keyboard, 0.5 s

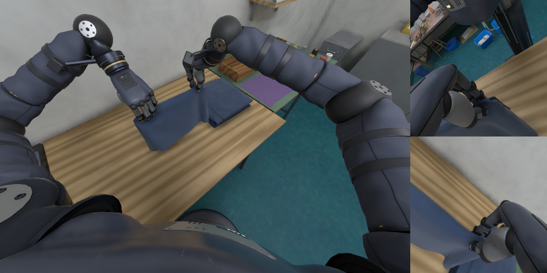R -36 338 443, -1 100 1, -69 -1 72, 3, tips 15 33 124, 22 51 126, 7 52 127, -13 47 122, -28 49 109. L -194 338 293, 1 100 -1, -69 1 72, 3, tips 15 -30 124, 21 -48 125, 4 -48 126, -13 -48 122, -28 -49 110. Base. Head 12 56. Camera 601, 0 83 56, 100 0 0

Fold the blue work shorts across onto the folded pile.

R> r59 x3 L> r58 x2
